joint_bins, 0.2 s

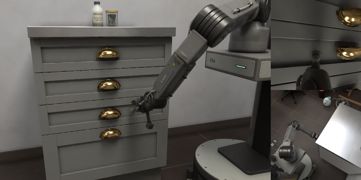R joints -31 97 -36 91 -64 23 156, 494 -195 34, 21 -84 -50, 90 37 -24, 40. Torso joints 354. Camera 789 754 409, -30 -92 -27, -95 31 0

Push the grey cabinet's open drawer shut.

127 126 129 129 129 130 127 255 128
